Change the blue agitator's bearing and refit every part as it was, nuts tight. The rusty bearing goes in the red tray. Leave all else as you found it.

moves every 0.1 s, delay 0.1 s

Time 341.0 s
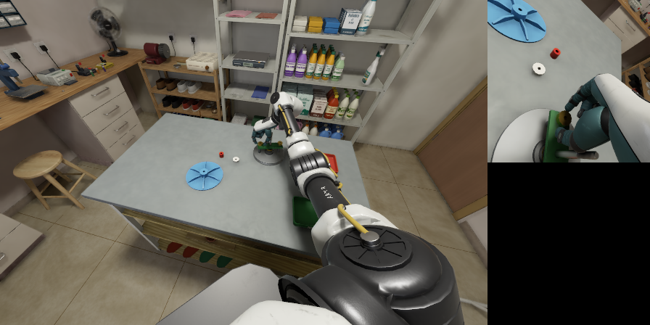C547 R520631409500600500403500525016t515525624i515569626m506544574r490540566l479539560e546587326 E467545

hold
R500498498500504499500t500506500i500494500
R499498498500509499500
R500498498500520500500i500494500
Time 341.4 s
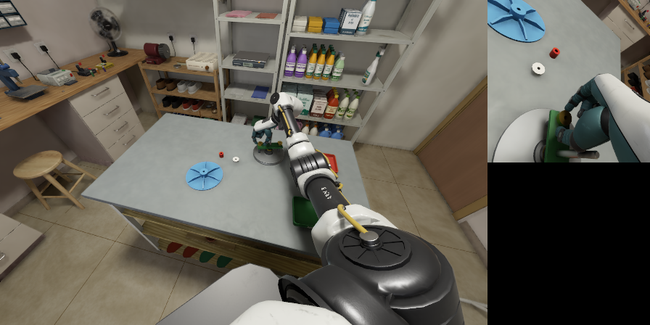C547 R520631409501600500404501528012t515528625i515566626m506544574r490540566l479539560e546588326 E467545

R500498498501531500500i500496500
R500498497503540498500t501506498i501493498r500500499l500500499
R499498497505544496500t501512496i502486495m500500497r500500497l500500497
R497498497507544493500t502517494i503481493l501500497
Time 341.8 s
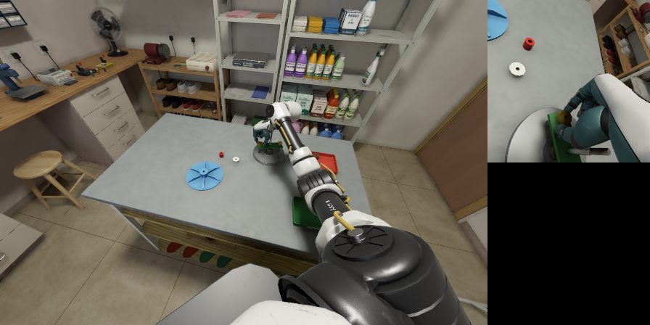C547 R520631409503600502425501567008t515530624i515564626m506544574r490540566l479539559e552598319 E467545

R497498498507541490500t502516495i503482494m500500497r500500497
R496498498506539487500m500500497r500500497l501501497
R496498499504540486500m500500497
R497498500502542485500t501515495m500500497r500500497l500500498
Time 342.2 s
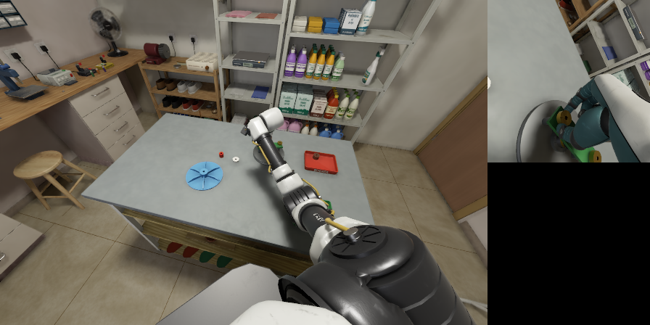C547 R520631409518598505473500596007t515531624i515563625m506544570r490540562l479540555e543608311 E467545

R497498500500546488500m500500497r500500497l500500498
R498498500500549494500
R500497500501551500500t501516495m500500497r500501498l500501498
R502497500503552505500
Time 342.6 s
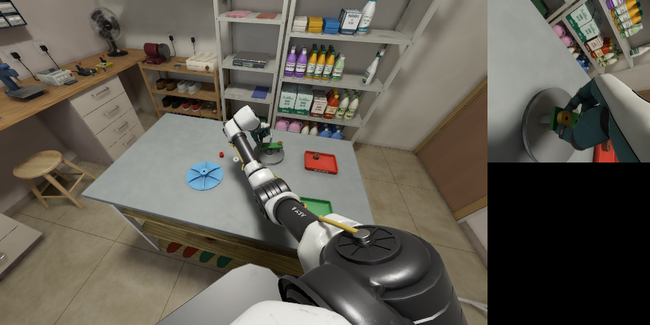C547 R521631409528595489537500593007t515531624i515563625m507544567r490540559l479540553e521604315 E467545

R503496498508552508500t502516495i503484494m500500497r500501498
R503496496514550511500
R502497496515539509500m500501498r499501499l500501499
R501497497509521505500
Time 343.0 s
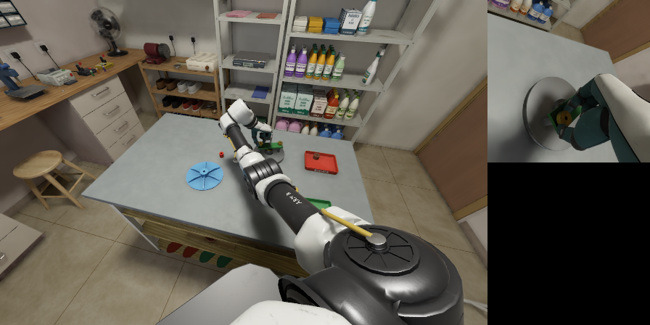C547 R521631408506599490588499547008t515530624i516562625m507544563r491541557l479541552e513591322 E467545

hold
Rt503516495r500502499
hold
hold
hold
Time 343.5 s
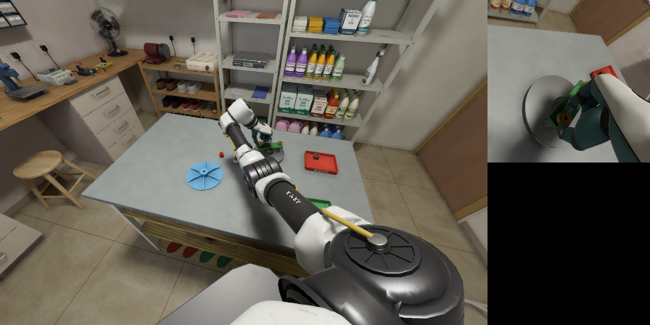C547 R521631409503600494593500537008t515530624i516562625m507545563r490543556l478542551e513590323 E467545

R500496498
hold
hold
R499496499498496499500t502513496i501488496
R499496500496491498500t501504499i500496499
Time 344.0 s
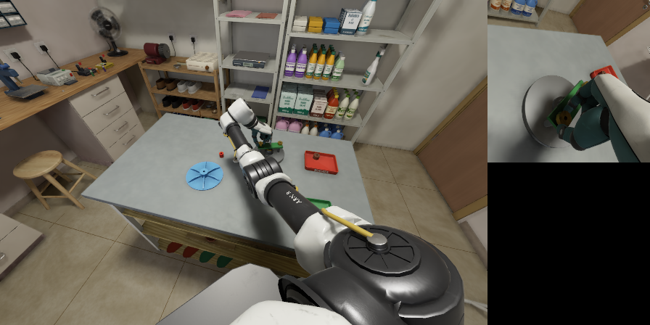C547 R521631408503600494593500537008t515530624i516562625m507545563r490543556l478542551e513590323 E467545

R498496501491480495500t500499500i500501500
R498496501488469492500t500497500i501503500
R497497500488458490500t500497500i501504500
R497499498491452491500
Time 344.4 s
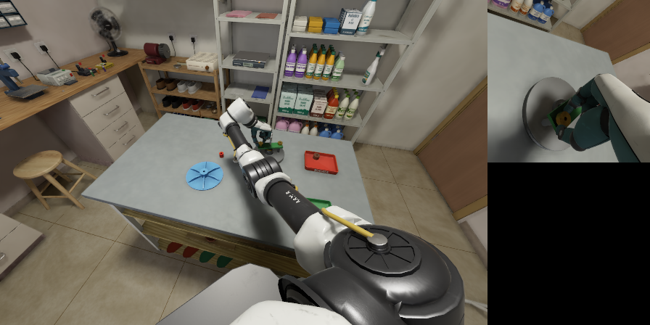C547 R521630409512598485580499560011t515528624i516564625m507545563r490543556l478542551e513590323 E467545

R498499496495450494500
R499498496499450498500t500499500m500499504r500499502l500499502
R501498496501453503500i499501500m500499506r500498506l500499503
R502498497500455509500t500499500m500500506r500499505l501497504
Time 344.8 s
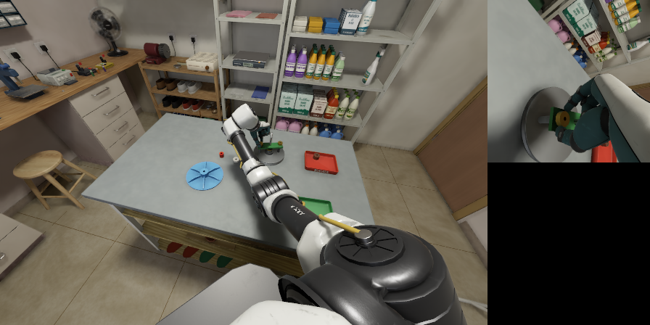C547 R520630409530595492525500597015t515526624i516567625m507545563r490543556l478541551e522604315 E467545

R502498497498456512500i499501500m500500506r500499503l501499505
R502498498496458514500m500500502r500500502l500500503
R502498498495460514500m500500502r500500502l500500503
R502498499493459513500m499500502r500500502
